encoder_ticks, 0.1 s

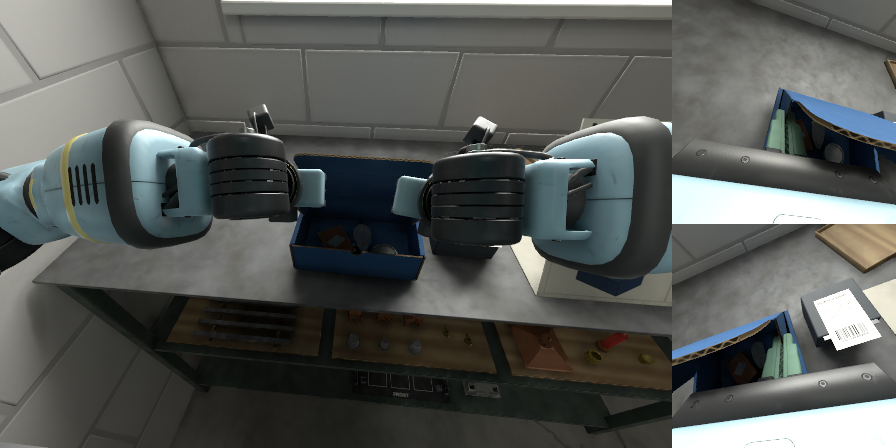R joints 129 31 -94 123 48 -91 100, 546 -102 151, 76 -5 -65, -11 -99 -6, 2. L joints 115 33 -80 122 42 -94 85, 556 107 151, 76 -1 -65, 2 -100 4, 2. Torso joints 382. Base. Head 6 44. Camera 204 8 428, 71 7 -70, 10 -100 0
3511,2404,978,3446,2598,1012,3184,2,3356,2429,1143,3440,2531,974,3015,2,382,0,0,2048,2113,2553

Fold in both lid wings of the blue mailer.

3470,2384,868,3534,2346,939,3317,0,3317,2445,1021,3540,2267,961,3135,0,382,0,0,2048,2113,2553
